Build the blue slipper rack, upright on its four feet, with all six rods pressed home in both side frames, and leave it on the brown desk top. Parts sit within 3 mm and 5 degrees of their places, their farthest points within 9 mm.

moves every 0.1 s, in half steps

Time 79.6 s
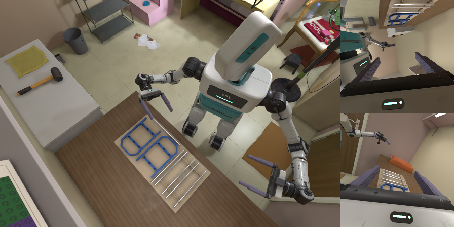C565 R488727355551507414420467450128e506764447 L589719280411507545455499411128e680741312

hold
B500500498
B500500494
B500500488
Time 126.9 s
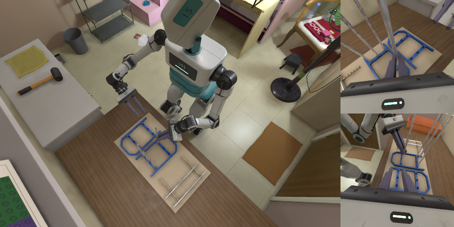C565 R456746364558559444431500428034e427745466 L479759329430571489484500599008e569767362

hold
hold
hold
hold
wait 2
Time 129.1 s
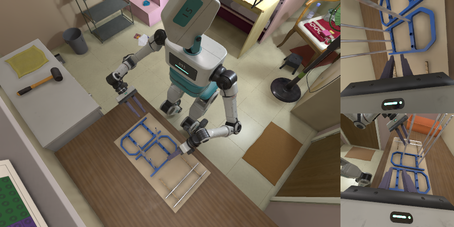C565 R456746364558559444431500428034e427745466 L499764301438572470558569543023e600755347

L502500496435546468500
L503500494438544464500
L501498494440544462500
L503500492442544461500
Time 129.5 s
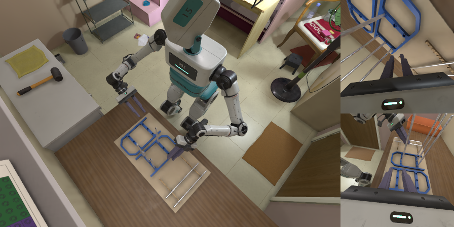C565 R456746364558559444431500428034e427745466 L500764300444571458580560493023e604747342

L508504485456538468500
L512508471472530478500
L518514450480524481500
L527520431480524481500
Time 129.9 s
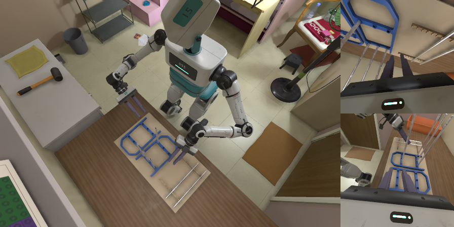C565 R456746364558559444431500428034e427745466 L502765293447569451583531454023e609740338

L532524417478524481500
L535526412478524481500
L533524413480526481500
L530522423480524483500
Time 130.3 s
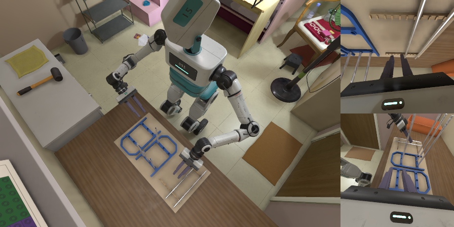C565 R456746364558559444431500428034e427745466 L510771274448569450575510435023e614733336

L523518444485516488500
L515510464491508493500
L506504483
hold
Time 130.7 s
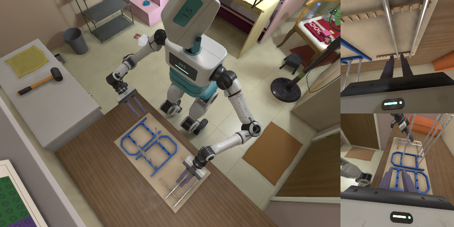C565 R456746364558559444431500428034e427745466 L513774265448569449570500429023e614731335

L500500500500500500500
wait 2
L500520502
L500538502
L500542500
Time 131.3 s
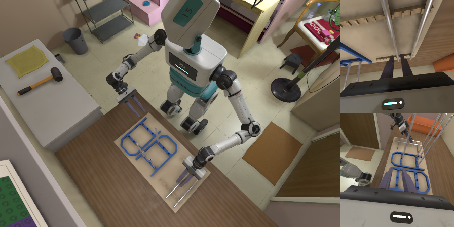C565 R456746364558559444431500428034e427745466 L513778265448569449570500429023e614732336

L500534500
L500524500
L500514500
L500506500
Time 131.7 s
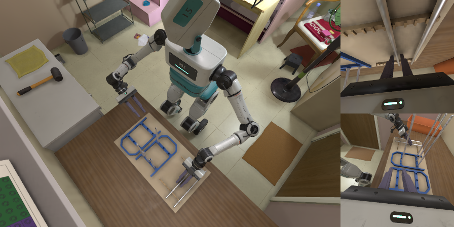C565 R456746364558559444431500428034e427745466 L513783265448569449570500429023e613735337

hold
L500500500500500500477
hold
hold
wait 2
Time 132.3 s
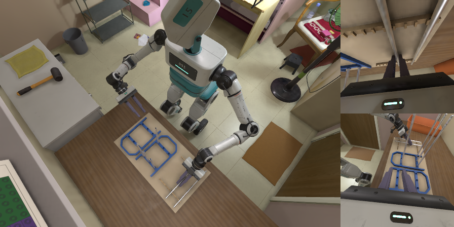C565 R456746364558559444431500428034e427745466 L513784265448569449570500429009e613735337

hold
hold
hold
L500486502
L497470506502498500500
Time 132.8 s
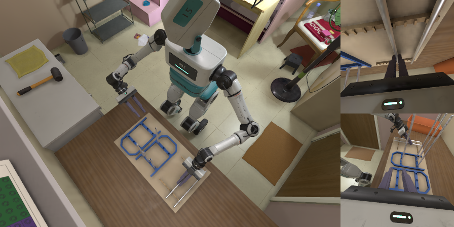C565 R456746364558559444431500428034e427745466 L513782265448569449570500429008e614734337

L489450521509490507500
L481434538518482516500
L475426553524478519500
L470426565524478519500
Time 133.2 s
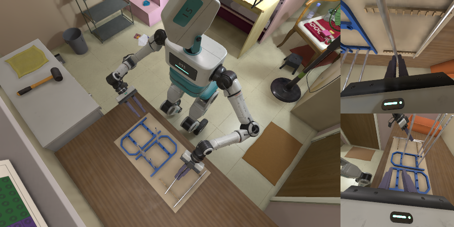C565 R456746364558559444431500428034e427745466 L509767275447569451578518441008e613733336

L469428569524476519500
L470430565524476519500e473506489
L476448551524478517500
L484466534528476520500
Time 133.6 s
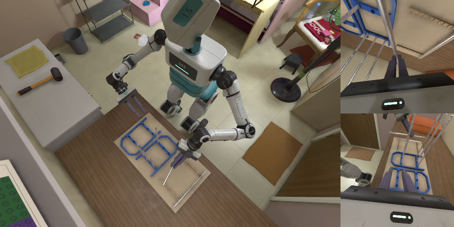C565 R456746364558559444431500428034e427745466 L503754288446570454583539461008e608735334

L492484517544462532500
L495498507564448540500
L497504506573440541500
L497502506574438539500
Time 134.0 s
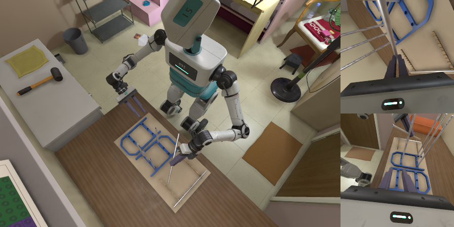C565 R456746364558559444431500428034e427745466 L502753290440573466570568521008e603741336

L497500506574438535500
L500500504577438532500
L500500504579438528500
L497500508576442523500
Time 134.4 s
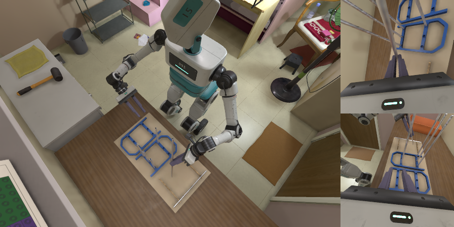C565 R456746364558559444431500428034e427745466 L501753291435573480529548583008e595748339

L492500515556454517500
L487498527537468511500
L478496550530474506500
L469494569528476505500
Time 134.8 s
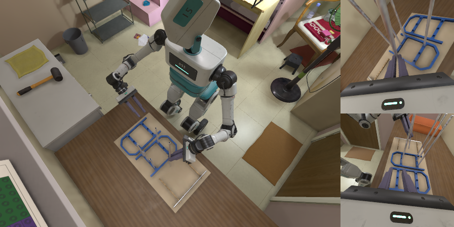C565 R456746364558559444431500428034e427745466 L497752299433573485503522597008e589752341

L464494580528476505500
L464496582530476506500
L469500573526480505500
L475504557518486504500
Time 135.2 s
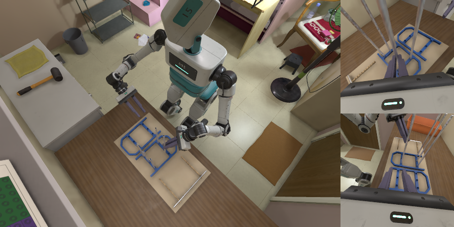C565 R456746364558559444431500428034e427745466 L491751315433573488487505599008e582757346

L483506538510492501500e477518521
L489506521504498500500e484512516
Le495506507
hold
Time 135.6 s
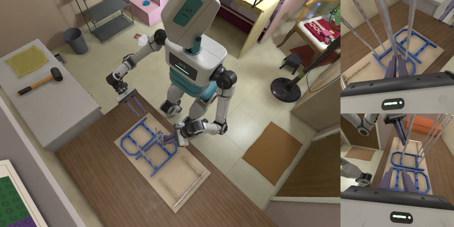C565 R456746364558559444431500428034e427745466 L488753320432573489484500599008e578760349

hold
L500506500
L500510500
L500512500
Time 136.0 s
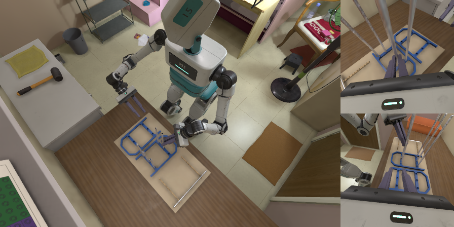C565 R456746364558559444431500428034e427745466 L488754320432573489484500599008e579760349

L500514498
L500516498
L502518500
L502522500502500498500
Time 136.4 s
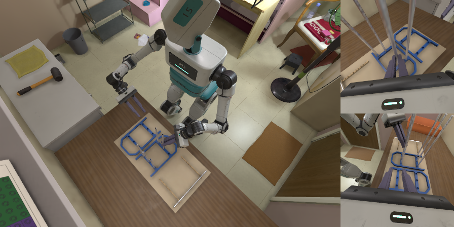C565 R456746364558559444431500428034e427745466 L488756320432572489484500599008e581761351

L500526500502500496500
L500530500503500494500
L502532500
L502530500503500494500
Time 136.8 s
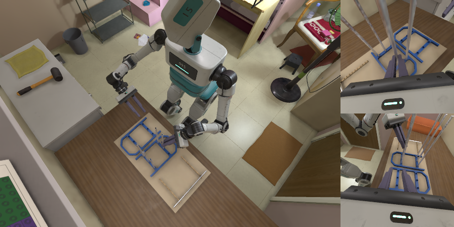C565 R456746364558559444431500428034e427745466 L488758320431572489484500599008e581762352

hold
hold
L502516500502500496500
L500504500500500500515
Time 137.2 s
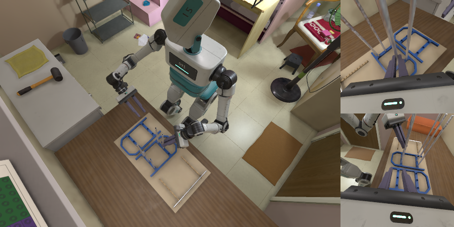C565 R456746364558559444431500428034e427745466 L488758320431572489484500599008e582762353

L500502500
hold
hold
hold
hold
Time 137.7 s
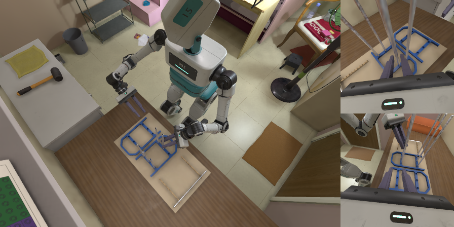C565 R456746364558559444431500428034e427745466 L488758320431572489484500599023e582762353

hold
hold
L516498502
L534500504
L554502501496502500500
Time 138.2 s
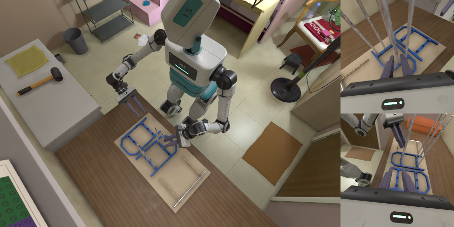C565 R456746364558559444431500428034e427745466 L492758320431572489484500599023e585763354

L566504490492506499500
L559508459484514496500
L548514425474522495500
L540518406470524494500
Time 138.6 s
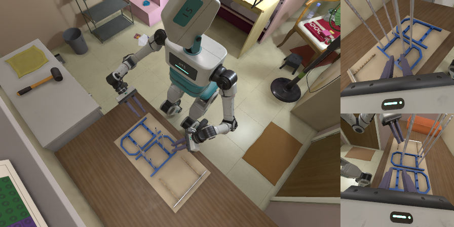C565 R456746364558559444431500428034e427745466 L504760312432572487494513599023e597760354

L537518398471524492500
L533516395471524492500
L530516401471524492500
L525514425471524492500
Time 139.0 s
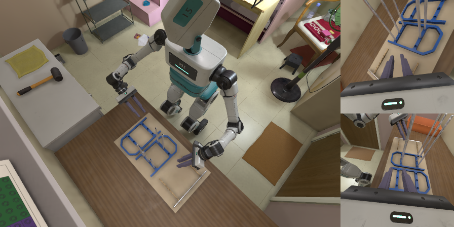C565 R456746364558559444431500428034e427745466 L512764289433572484514533593023e602753347

L516508450467526492500
L509504473447538485500
L503502488428552477500
L503502494421560470500e532484502
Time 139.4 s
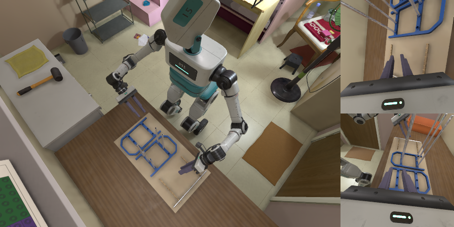C565 R456746364558559444431500428034e427745466 L515765282436573476544561565023e607749345

L500500496422562466500
L500500496422562464500
L503498494424560460500
L503498494427560457500
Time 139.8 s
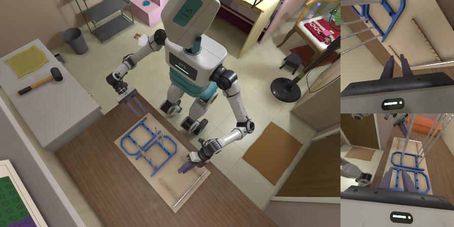C565 R456746364558559444431500428034e427745466 L515765281442572462579561495023e614743344

L503500494431558455500
L506504485448544465500
L510510467466530478500
L519520444476524481500
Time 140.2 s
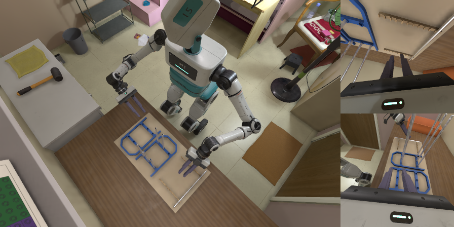C565 R456746364558559444431500428034e427745466 L517766277446569452581527448023e619736341

L526526423478522481500
L529528415478522481500
L528528417478522481500
L520520438484516486500
